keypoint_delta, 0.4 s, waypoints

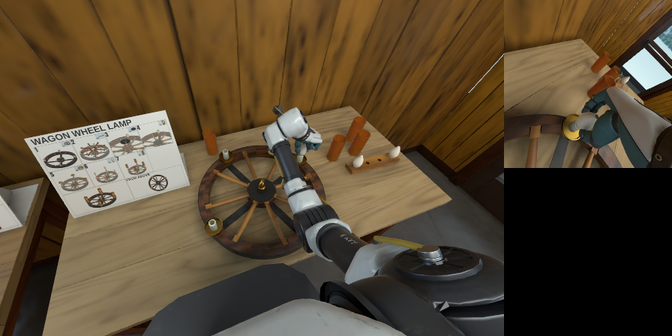R 203 593 564, -1 100 3, 85 -1 53, 26, tips 12 23 124, 23 63 125, 6 63 125, -10 41 59, -21 40 53. Base. Camera 1503, 0 78 62, 100 0 0

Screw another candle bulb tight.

R499500499511499526491500471t507522494i498490497m499490496r499502498l500501498 B500500500
